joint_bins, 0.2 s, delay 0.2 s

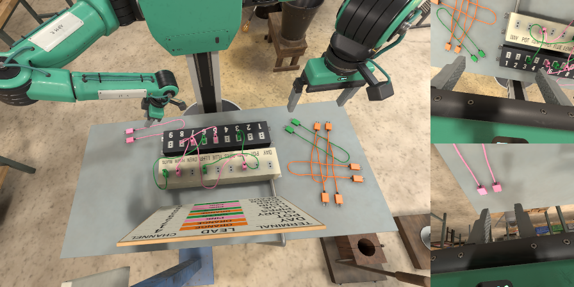R joints 98 31 -123 136 80 -102 11, 356 -239 163, 6 -60 -80, 100 10 0, 38. L joints 120 52 -102 105 110 -97 52, 544 278 416, 0 0 -100, 0 -100 0, 110. Torso joints 691. Camera 818 36 818, -44 -2 -90, 9 99 -7

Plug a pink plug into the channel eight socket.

112 123 103 113 108 119 133 87 128 128 128 128 128 128 128 255 128
